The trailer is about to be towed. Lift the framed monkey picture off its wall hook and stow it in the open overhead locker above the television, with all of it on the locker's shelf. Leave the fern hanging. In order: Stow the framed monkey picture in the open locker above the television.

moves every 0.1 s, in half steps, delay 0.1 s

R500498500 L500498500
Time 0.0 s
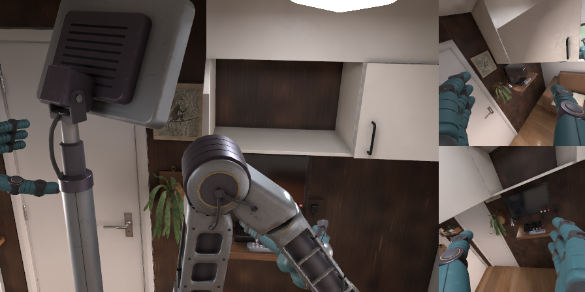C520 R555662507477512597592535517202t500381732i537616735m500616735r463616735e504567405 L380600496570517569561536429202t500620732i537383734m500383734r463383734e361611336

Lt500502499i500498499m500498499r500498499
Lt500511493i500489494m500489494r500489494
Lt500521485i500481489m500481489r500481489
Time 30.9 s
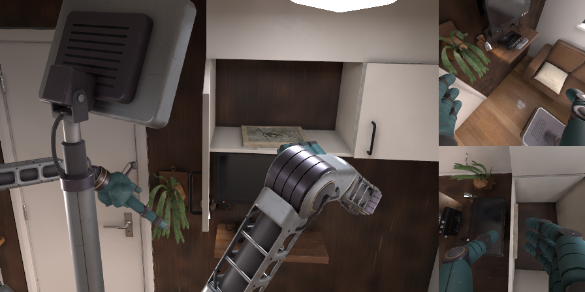C520 R572635578456508590497400508070t500450732i537548735m500548735r463548734e546578422 L439691588560571536556495417202t500647712i537356716m500356717r463356716e308624476

done
